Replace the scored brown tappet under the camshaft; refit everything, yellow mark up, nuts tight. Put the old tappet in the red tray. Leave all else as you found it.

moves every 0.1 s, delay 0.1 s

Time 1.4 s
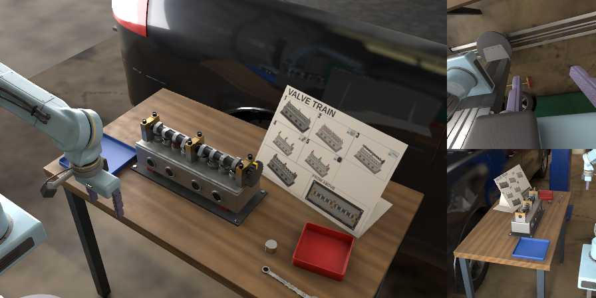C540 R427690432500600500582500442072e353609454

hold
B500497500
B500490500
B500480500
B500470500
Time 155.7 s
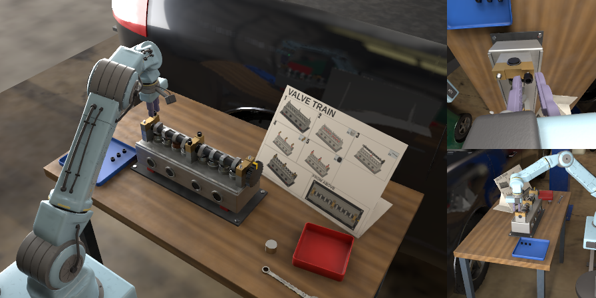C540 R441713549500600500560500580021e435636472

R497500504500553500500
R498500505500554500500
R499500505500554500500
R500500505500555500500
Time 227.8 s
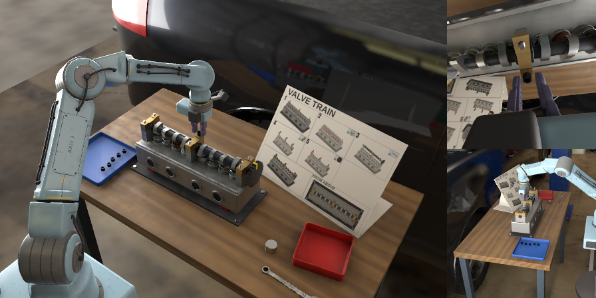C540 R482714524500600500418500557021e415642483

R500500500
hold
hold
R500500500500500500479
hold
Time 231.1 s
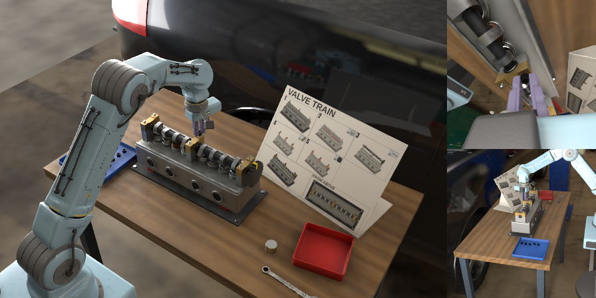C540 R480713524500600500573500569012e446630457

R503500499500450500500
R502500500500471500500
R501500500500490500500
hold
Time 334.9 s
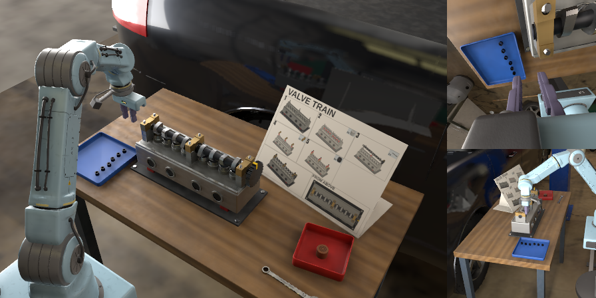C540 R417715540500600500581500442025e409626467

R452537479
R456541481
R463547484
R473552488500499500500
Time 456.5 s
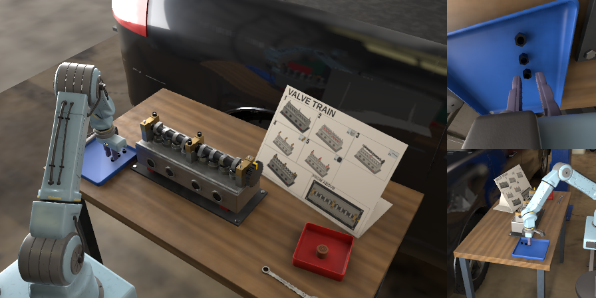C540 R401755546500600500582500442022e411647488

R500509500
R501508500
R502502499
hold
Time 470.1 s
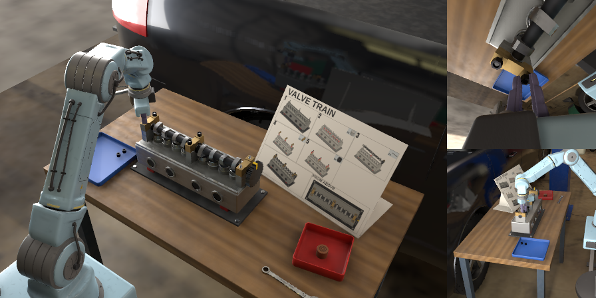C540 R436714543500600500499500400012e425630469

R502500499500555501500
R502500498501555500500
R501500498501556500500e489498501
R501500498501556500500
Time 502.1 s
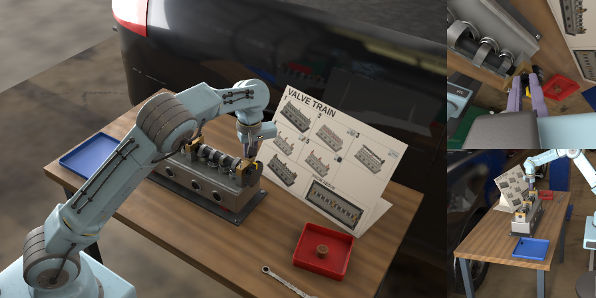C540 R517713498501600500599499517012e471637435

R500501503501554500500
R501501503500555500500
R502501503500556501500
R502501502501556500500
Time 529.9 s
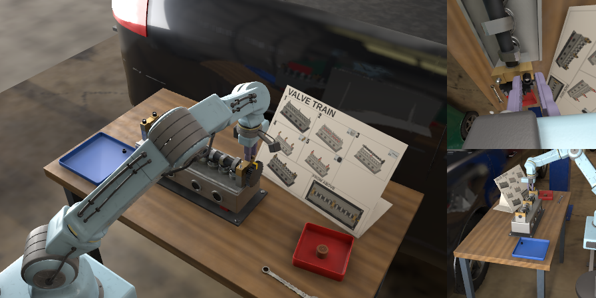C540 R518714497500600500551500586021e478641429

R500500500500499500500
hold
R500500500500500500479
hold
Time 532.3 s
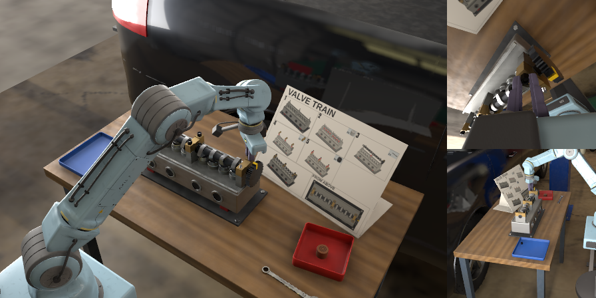C540 R518715500499600500509500400012e467636443

R505500500500555499500
R504500499500555499500
R504500498501555500500
R504500498501556500500
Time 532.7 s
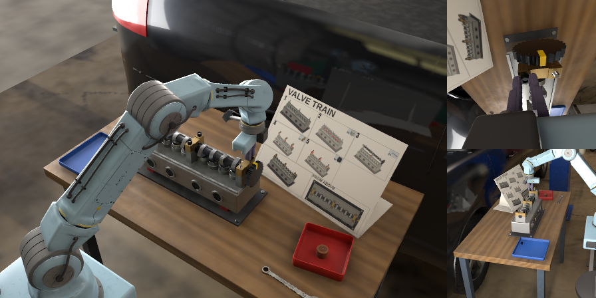C540 R519715500500600500441500420012e464636446

R503500497500556499500
R503500497500557499500
R502500497500557500500e492499508
R501500497500556500500
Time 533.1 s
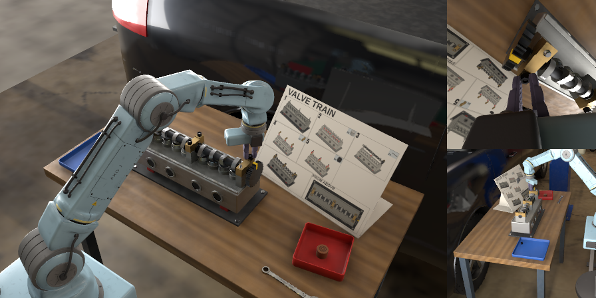C540 R520715499500600500400500503012e460635451

R501500498500542499500
R501500499500520499500
hold
hold
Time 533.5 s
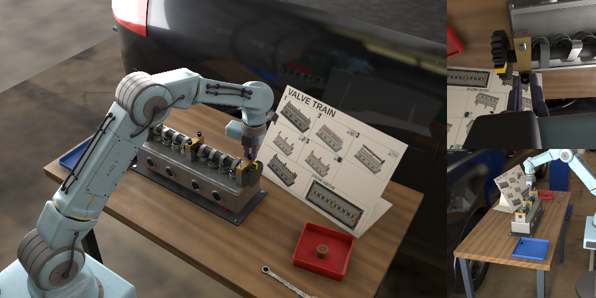C540 R520715498500600500413500549012e457635454

R501500500500500500510
hold
hold
R500500500
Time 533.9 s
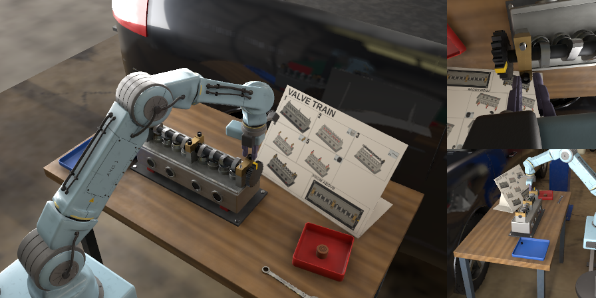C540 R520715498500600500413500549022e458635454

R500498500
R501493499
R499486501500497500500
R488477508500484500500
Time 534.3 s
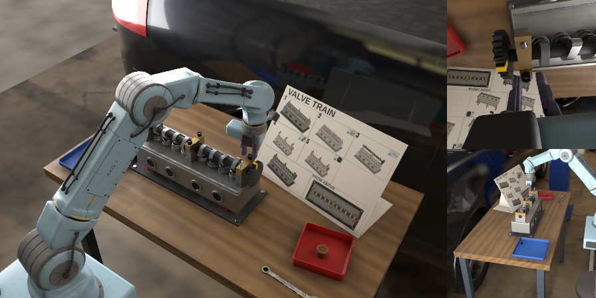C540 R520713498500600500413500549022e457635453

R475473516500472500500
R460483524500468500500
R450497529500468500500
R445503532500468500500e481491503
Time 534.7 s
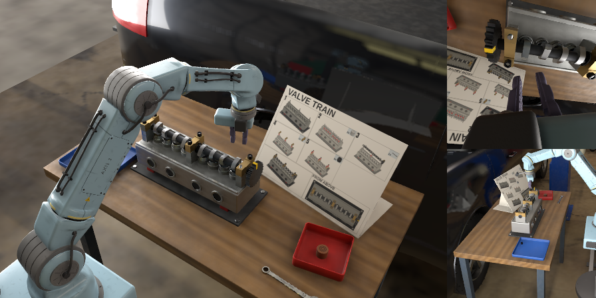C540 R510704504500600500401500517022e451630452

R445502531500468500500e483493504
R446503531500469500500e483496507
R444503532499469500500e483498509
R444502531499469500500
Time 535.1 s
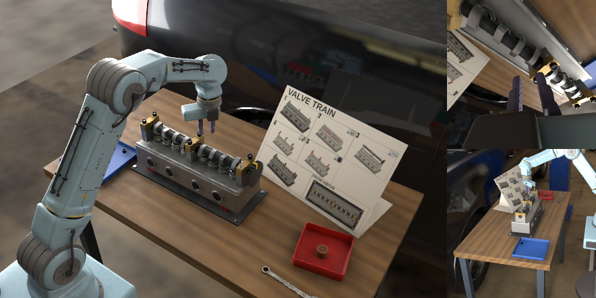C540 R483706520500600500407501463022e441626455

R443502531500468500500
R443503532500468500500
R443503531500469500500
R443503531500469501500
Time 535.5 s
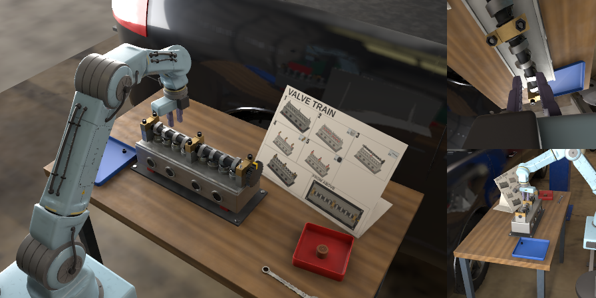C540 R458707534501600500435500424022e434627461

R443502530500468500500
R442505530500467500500
R442509529500466500500e488515523
R446518527500463500500e491519526
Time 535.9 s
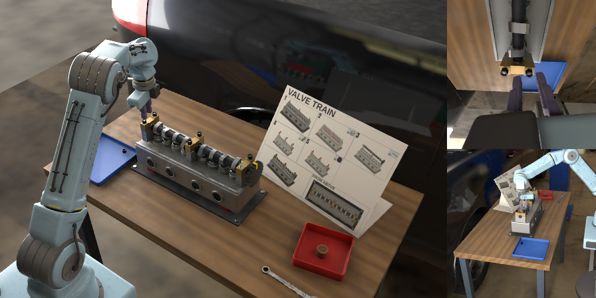C540 R433708547500600500479500402022e428632471

R451529524500460500500
R459541519500459500500
R469550513500460500500
R481557507500462500500
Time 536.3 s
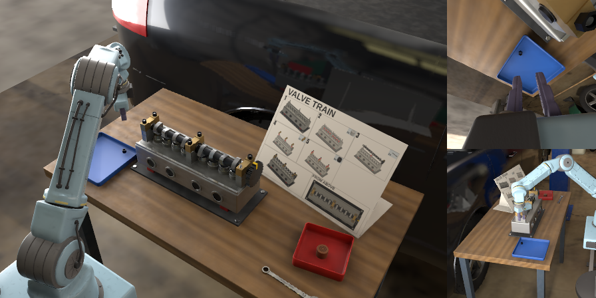C540 R414723556500600500538500407022e425643483

R489559502500465500500
R496555499500470500500e511528517
R499548498500476500500e511526514
R500532499500487500500
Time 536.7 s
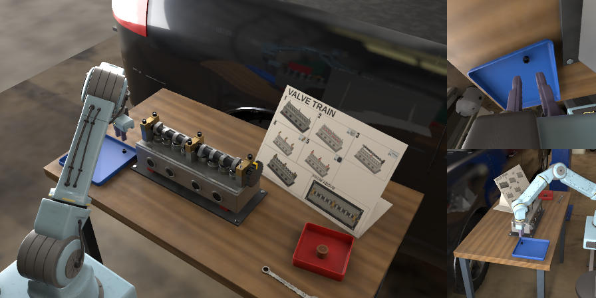C540 R409745557500600500575500434022e428653489

R500517500
R500507500
hold
hold
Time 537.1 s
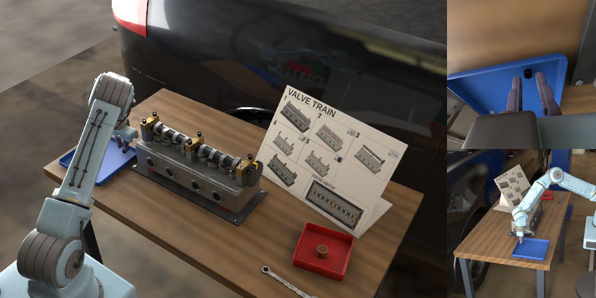C540 R409754557500600500582500443022e429658492

hold
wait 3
R501505500
R502510499
R502509499
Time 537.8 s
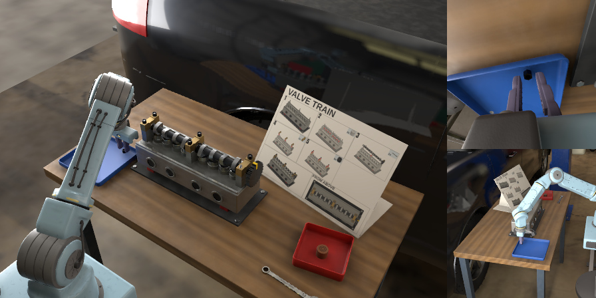C540 R410756557500600500582500443022e429659492

R502503499
R501500499
hold
hold
R500500500500500500478
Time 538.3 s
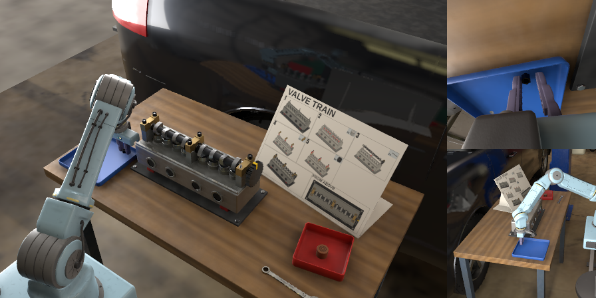C540 R410757557500600500582500443022e429659492

hold
hold
hold
hold
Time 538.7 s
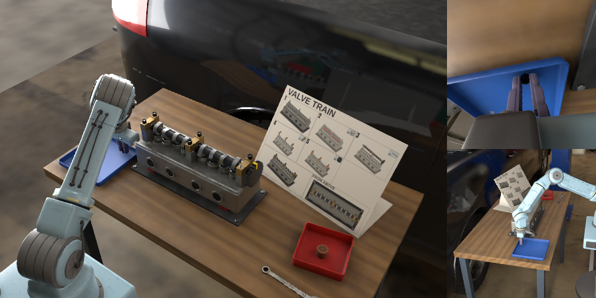C540 R410757557500600500582500443013e429659492

hold
R500499500
R500494500
R500486500
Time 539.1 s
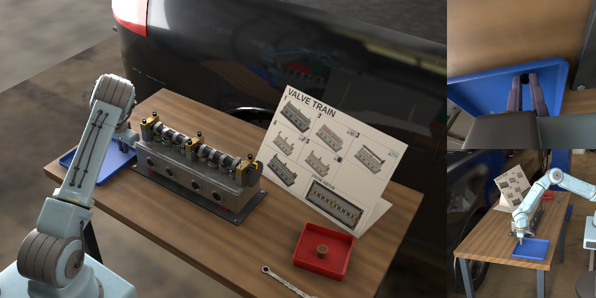C540 R410757557500600500582500443012e429659492

R500470500500497500500
R500455499500494500500
R500445498500492500500
R502441498500491500500e502474481
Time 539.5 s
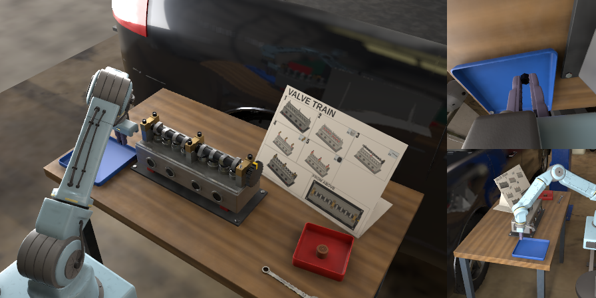C540 R410742556500600500585500448012e429649486

R507441495500490500500e505475478
R515443489500489500500
R524451483499488500500
R534459477499488500500
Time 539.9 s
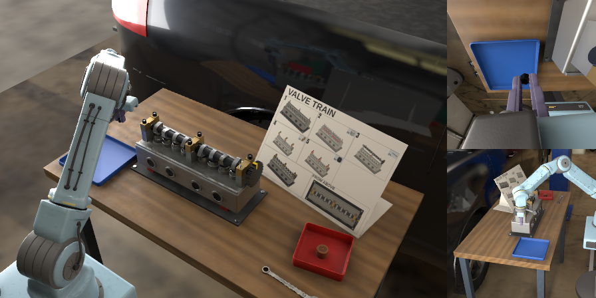C540 R413719554500600501592500460012e430641478

R542472471500488500500
R546483468500489500500
R549490468499490500500e524486468
R551495467499491500500
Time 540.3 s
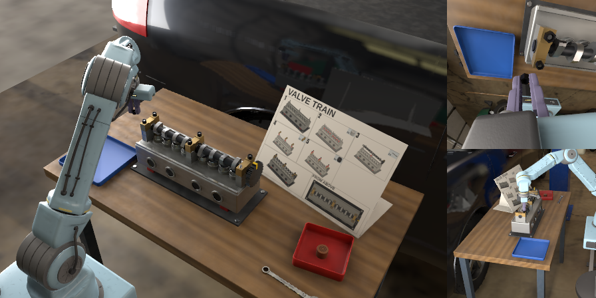C540 R433705540500600501598500479012e440629460

R551497466500491500500
R550497466500491500500
R551497466499491500500
R550497466499491500500
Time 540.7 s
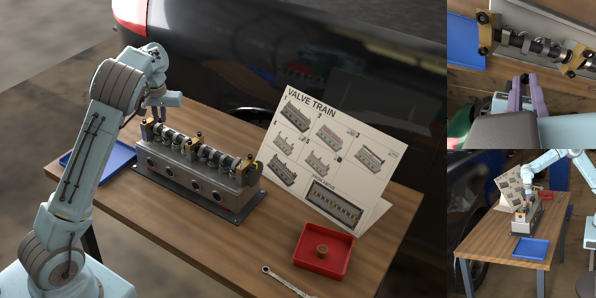C540 R452704527500600501600500491012e446626450

R550497466500491500500e517497472
R550497466500491500500e518499473
R551497466500491500500e516500476
R550497467500491500500e515502477
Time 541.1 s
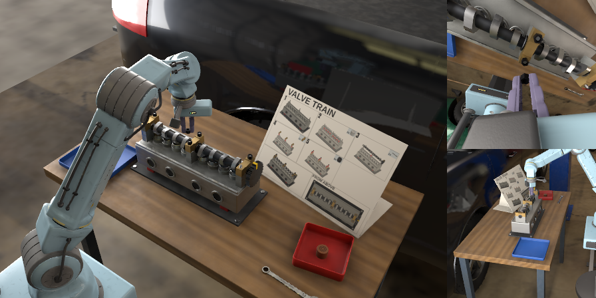C540 R474703512500600500600500505012e453624438

R551497466500491500500e516504478
R551498467499491500500e517505480
R549501467499491499500e518507482
R546506469500491499500
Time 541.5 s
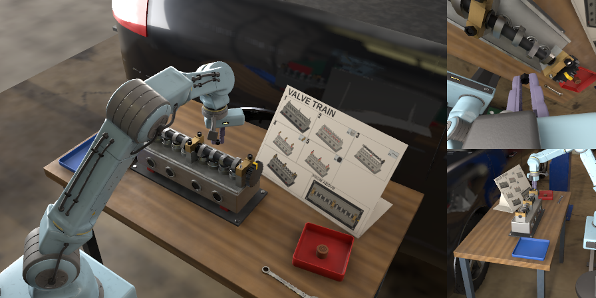C540 R496701498500600500598500518012e460626428

R531516479500492500500
R514523491500494500500
R503518498
hold
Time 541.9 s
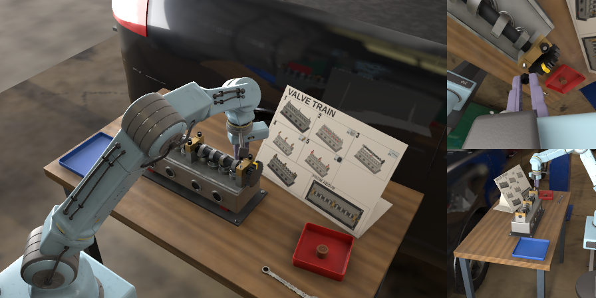C540 R510708488500600500595500530012e467630424

hold
hold
hold
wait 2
R500506501
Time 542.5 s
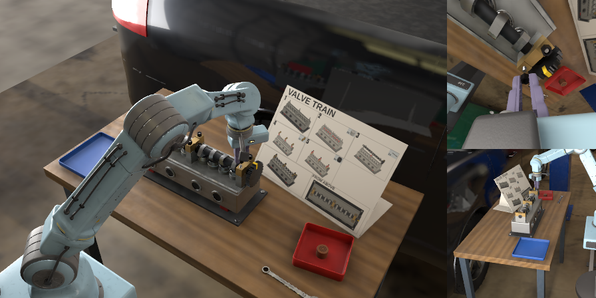C540 R510709488500600500595500530012e468630424

R499511502
R499511501
R500507500
R500504500
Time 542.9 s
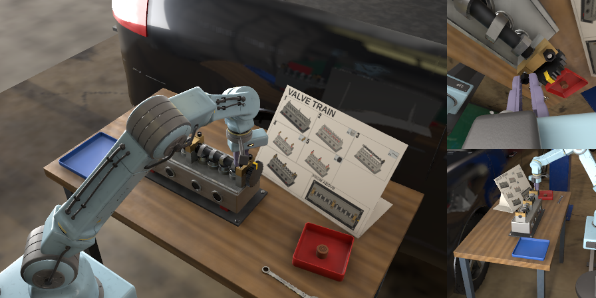C540 R510713488500600500595500530012e469631424

hold
hold
R499502502500522500500
R499502503500545500500
R500502504500554500500
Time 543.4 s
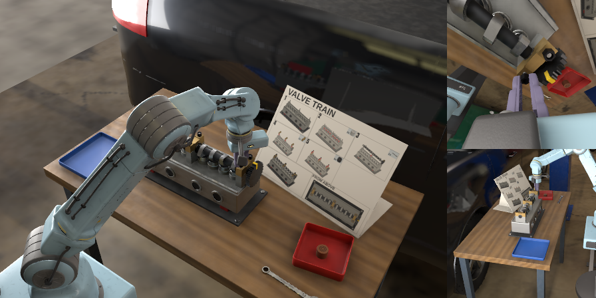C540 R510713489500600500600500508012e467630426

R500502504500555500500e493497511
R501502504500554500500e494498510
R501502503501555500500e493498511
R502502503501555500500
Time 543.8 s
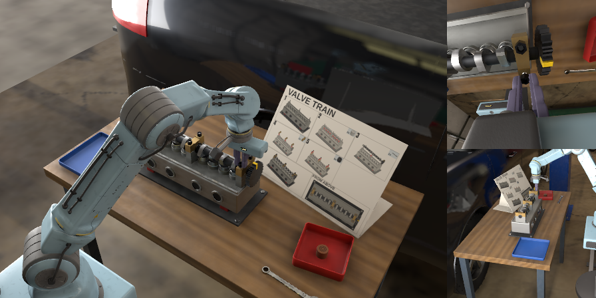C540 R510713490500600500574500433012e464629431

R502502502501554500500
R502502502501555500500
R502502501501555500500
R503502501501555501500
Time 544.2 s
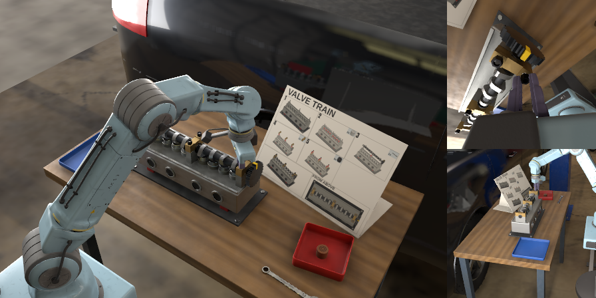C540 R511713490501600500511500401012e461628435

R502502500501556501500e495500509
R502502500500554500500
R502502499501555500500
R501501499501555500500
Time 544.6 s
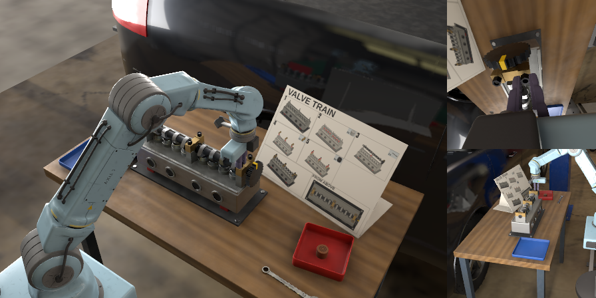C540 R512713490500600500435500424012e458628440

R501501498501554500500
R500501498501555500500
R499501498501555500500e493499508
R499501498501555500500
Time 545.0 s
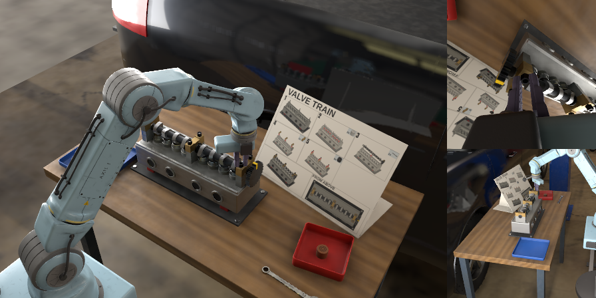C540 R513713489500600500400500496012e454627445

R498501498501554500500
R498501499501555500500
R497501499501551500500
R498501500500531500500
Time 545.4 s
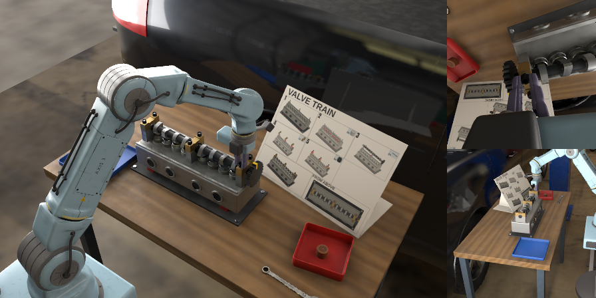C540 R512714488500600500436500577012e449627450

R499501501500511500500
R499501501
hold
R499501501500499500510
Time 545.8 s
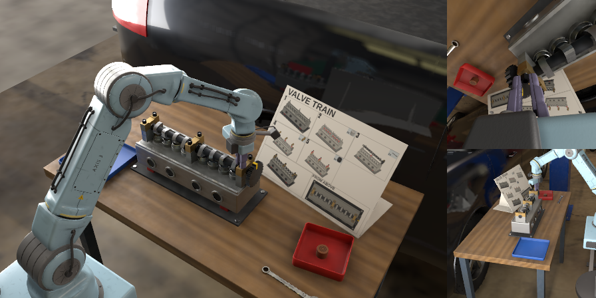C540 R512714487500600500452500588012e448627451

R499501501500499500509
hold
hold
hold
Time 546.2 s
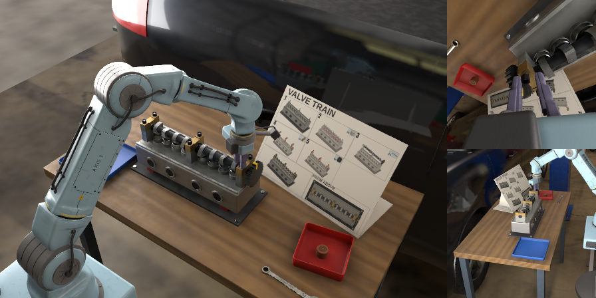C540 R512714487500600500452500587021e448627451

R501500500500494500500
R502500499500485500500
R504500500500469500500
R504500502500453500500e513501487
